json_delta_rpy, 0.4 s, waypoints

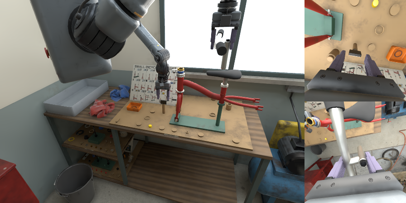R 515 -240 539, 0 0 -100, 64 -77 0, 61. L 477 139 143, 0 0 -100, -65 76 0, 59. Base. Camera -79 -694 698, 42 75 -50, 85 -52 -6

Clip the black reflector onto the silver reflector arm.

{"right": {"position": {"x": 0.3, "y": -0.1, "z": 1.8}, "rotation": {"roll": 0.0, "pitch": 0.0, "yaw": 0.1}, "grip": 0.54}, "left": {"position": {"x": 1.7, "y": -0.7, "z": -29.7}, "rotation": {"roll": 0.0, "pitch": 0.0, "yaw": -1.3}}, "base": {"forward": 0.1, "left": 0.2, "turn_left": 0.0}}
